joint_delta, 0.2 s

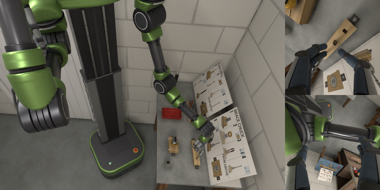R joints 13 92 124 8 105 -8, 213 -266 1704, 0 0 -100, 100 0 0, 126, tips 0 -75 146, 12 74 147, -12 74 147. L joints 17 18 57 -27 -66 -97, 551 379 875, 7 -23 -97, 0 97 -23, 28, tips 0 23 145, 12 -22 147, -12 -22 147. Torso joints 835. Camera 796 -236 2034, -53 34 -78, 49 87 4

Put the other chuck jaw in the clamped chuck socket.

L501506472496520510497t500498499i500502499m500502500
